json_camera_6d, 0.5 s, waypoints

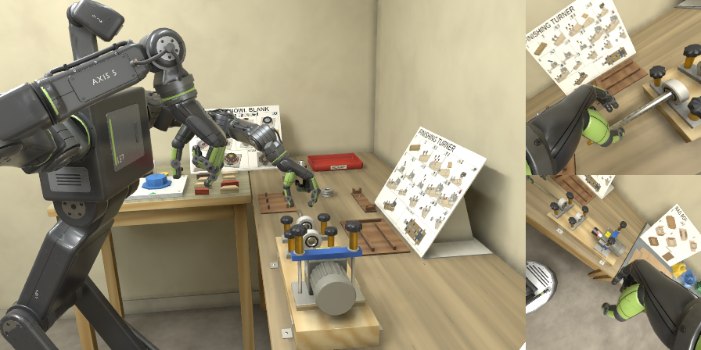R -124 2 823, -30 92 25, 95 26 17, 26, tips 15 18 124, 15 75 126, 7 44 74, -10 40 66, -22 39 60. L 113 81 1355, 4 100 9, -100 4 1, 40, tips 15 -19 124, 24 -74 125, 6 -74 125, -10 -40 66, -21 -39 60. Base. Camera 1407, -5 -95 -29
{"right": {"position": [-0.124, 0.002, 0.823], "rotation": [-0.092, -0.287, 0.954, 0.951, 0.260, 0.170], "gripper": 0.026, "thumb": [0.015, 0.018, 0.124], "index": [0.015, 0.075, 0.126], "middle": [0.007, 0.044, 0.074], "ring": [-0.010, 0.040, 0.066], "little": [-0.022, 0.039, 0.060]}, "left": {"position": [0.113, 0.081, 1.355], "rotation": [-0.008, 0.089, -0.996, -0.999, 0.044, 0.012], "gripper": 0.040, "thumb": [0.015, -0.019, 0.124], "index": [0.024, -0.074, 0.125], "middle": [0.006, -0.074, 0.125], "ring": [-0.010, -0.040, 0.066], "little": [-0.021, -0.039, 0.060]}, "base": [0.000, 0.000, 0.000]}

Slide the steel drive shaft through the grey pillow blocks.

{"right": {"position": [-0.125, 0.002, 0.823], "rotation": [-0.092, -0.287, 0.954, 0.951, 0.259, 0.170], "gripper": 0.026, "thumb": [0.015, 0.019, 0.124], "index": [0.015, 0.075, 0.126], "middle": [0.007, 0.044, 0.073], "ring": [-0.010, 0.040, 0.065], "little": [-0.021, 0.039, 0.060]}, "left": {"position": [0.114, 0.108, 1.351], "rotation": [0.001, 0.090, -0.996, -0.999, 0.045, 0.004], "gripper": 0.027, "thumb": [0.015, -0.028, 0.123], "index": [0.024, -0.067, 0.125], "middle": [0.006, -0.068, 0.125], "ring": [-0.010, -0.040, 0.066], "little": [-0.021, -0.039, 0.059]}, "base": [0.000, 0.000, 0.000]}
